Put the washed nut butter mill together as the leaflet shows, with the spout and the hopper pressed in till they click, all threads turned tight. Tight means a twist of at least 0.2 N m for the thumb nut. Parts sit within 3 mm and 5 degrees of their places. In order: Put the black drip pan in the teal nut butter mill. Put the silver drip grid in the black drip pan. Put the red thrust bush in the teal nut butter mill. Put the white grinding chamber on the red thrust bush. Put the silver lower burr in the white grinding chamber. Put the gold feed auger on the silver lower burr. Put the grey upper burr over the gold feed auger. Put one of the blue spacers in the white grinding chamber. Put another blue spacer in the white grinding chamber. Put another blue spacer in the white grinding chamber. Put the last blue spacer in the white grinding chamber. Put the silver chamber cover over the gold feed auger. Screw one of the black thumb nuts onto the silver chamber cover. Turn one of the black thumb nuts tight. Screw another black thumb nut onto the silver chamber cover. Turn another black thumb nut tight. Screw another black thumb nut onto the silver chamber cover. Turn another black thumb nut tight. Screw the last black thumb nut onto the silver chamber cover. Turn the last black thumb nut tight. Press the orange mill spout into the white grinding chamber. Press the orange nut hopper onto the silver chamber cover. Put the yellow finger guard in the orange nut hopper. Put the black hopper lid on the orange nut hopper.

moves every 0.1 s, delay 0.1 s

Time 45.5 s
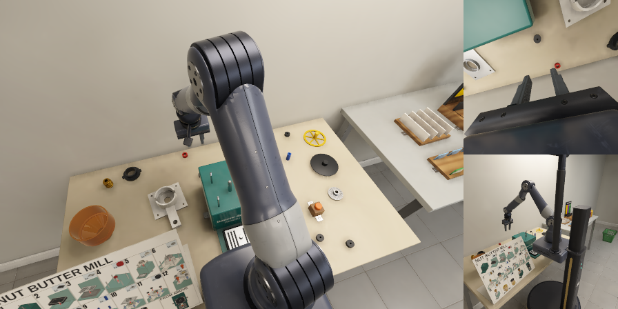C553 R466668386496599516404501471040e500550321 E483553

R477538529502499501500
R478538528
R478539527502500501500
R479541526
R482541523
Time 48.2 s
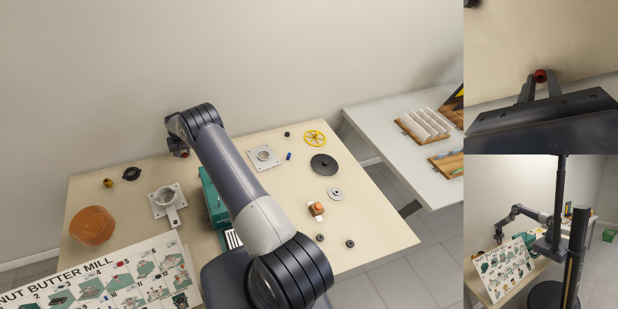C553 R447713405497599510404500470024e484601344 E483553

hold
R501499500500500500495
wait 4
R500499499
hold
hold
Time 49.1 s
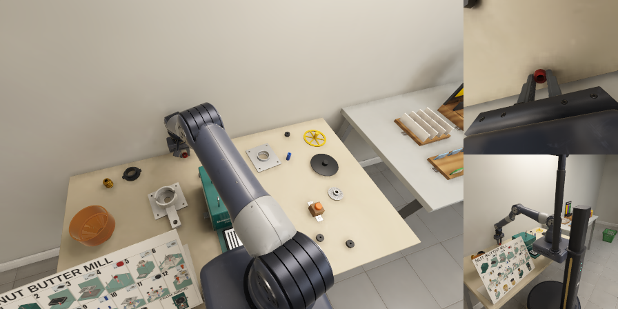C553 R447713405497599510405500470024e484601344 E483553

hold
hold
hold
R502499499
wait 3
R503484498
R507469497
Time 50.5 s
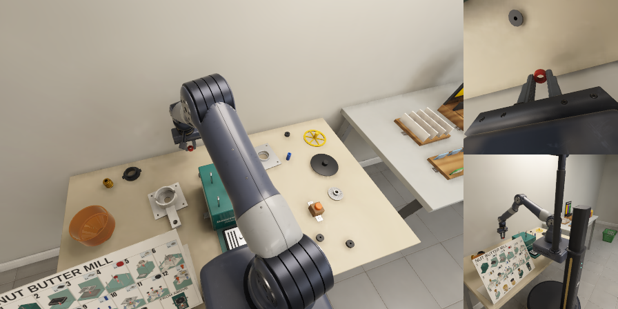C553 R458692399497599510404500470024e490579339 E483553

R534469475
R534470473
R534471471
R532473468499500500500
R530473467
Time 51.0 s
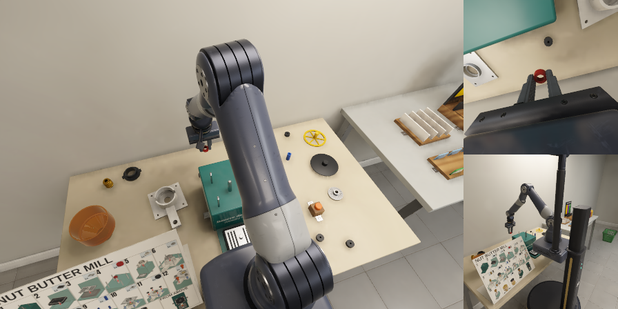C553 R477676385497599510404500470024e501556329 E483553

R528473465
R527473464
R525474462
R523475460
R521476459
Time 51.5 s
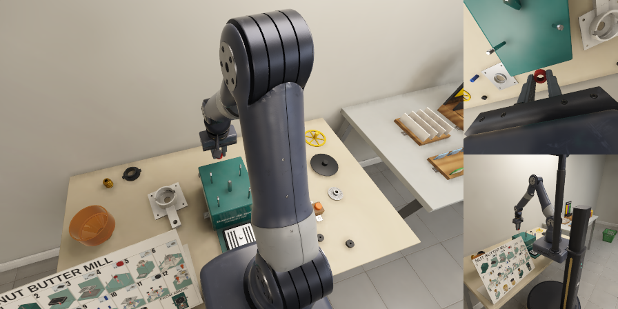C553 R491661365497599510404500470024e512539312 E483553

R520478457
R518482455
R515488457499499501500
R510502470
R505514485
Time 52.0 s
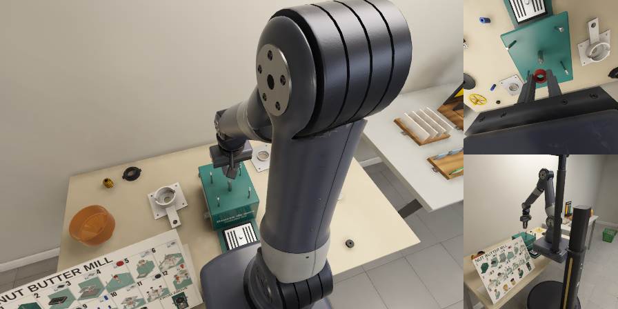C553 R501652343496599510405499470024e522529290 E483553

R501512495
R500504499
hold
hold
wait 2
R500501501
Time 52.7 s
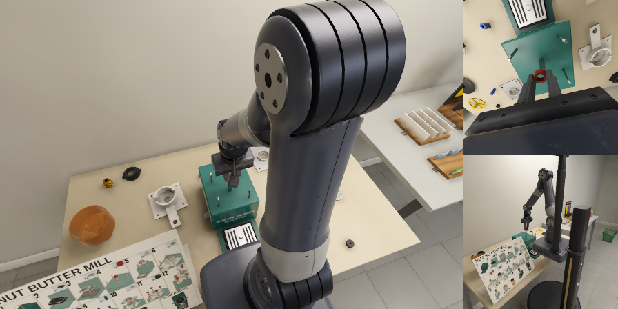C553 R501656341496600509405499470024e521529290 E483553

hold
hold
hold
R498504499
R496508498500500499500
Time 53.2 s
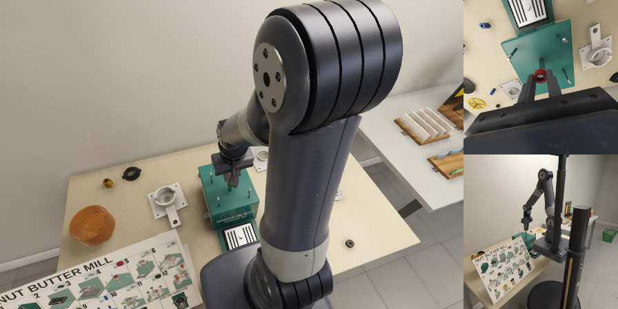C553 R501657341496599509405499470024e521529291 E483553

R497510499
R499511500
R500512500
R500514500
R500517499
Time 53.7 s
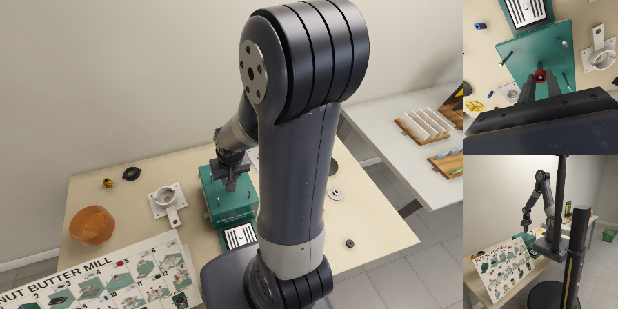C553 R500663341497600509405500470024e518531296 E483553

R500519499
R500519499
R500519499
R500515500
R500510499
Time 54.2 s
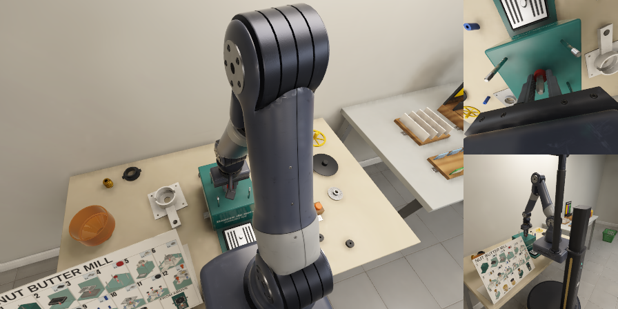C553 R500673341497600509405500470024e514536306 E483553

R500505499
hold
hold
R500500499500500500511
hold
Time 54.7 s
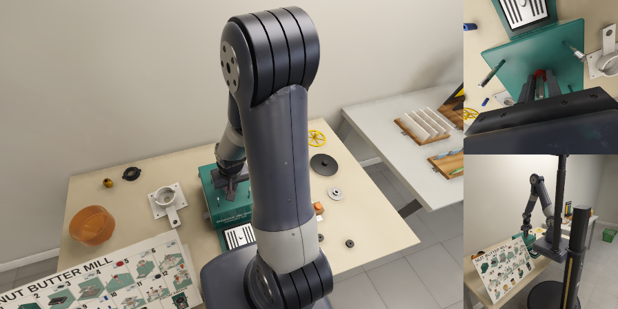C553 R500675341497600509405500470025e513537309 E483553

hold
R501499500
hold
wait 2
R501489500
R501478499
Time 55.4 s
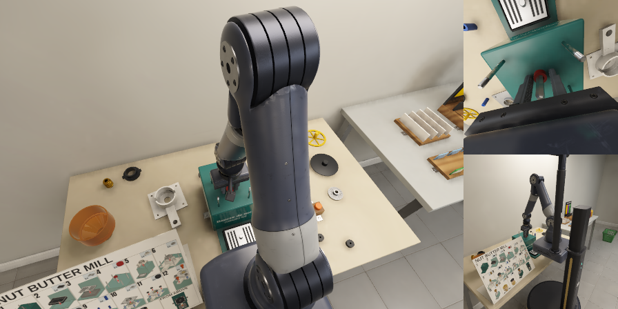C553 R500675341497600509405500470035e513537309 E483553

R501473499
R500472499
R500469500
R498468499
R484473494499499499500
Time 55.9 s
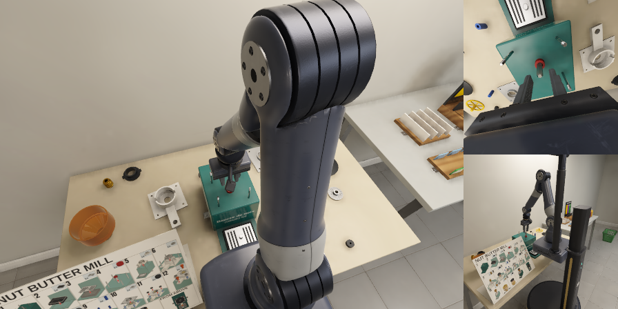C553 R499659340497600509405500470035e519530295 E483553

R468483488499498499540
R457498488498497499540
R453513490498497500540
R453523494498497500540
R455526497498497500540
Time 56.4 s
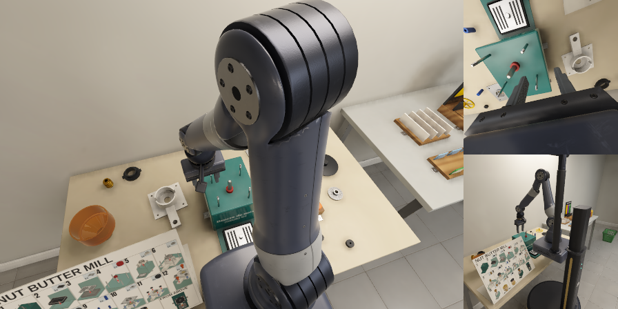C553 R480657335499600507406501466058e513530291 E483553

R456528502498496500535
R457528506498497500500
R459529510498497500500
R460530514498497500500
R461531517498497500500
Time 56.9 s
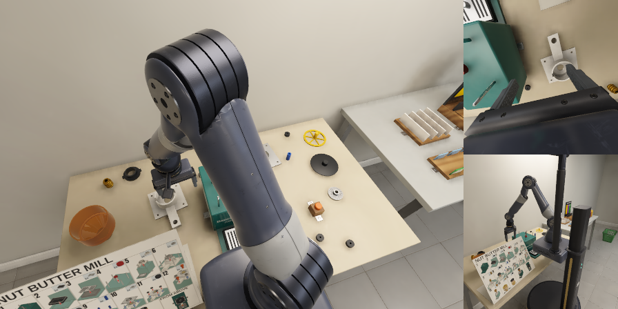C553 R456672338500600503408501460098e493542303 E483553

R464531520499497500500
R467534521499497500500
R472535520
R483532514499499501500
R494525506500499501500
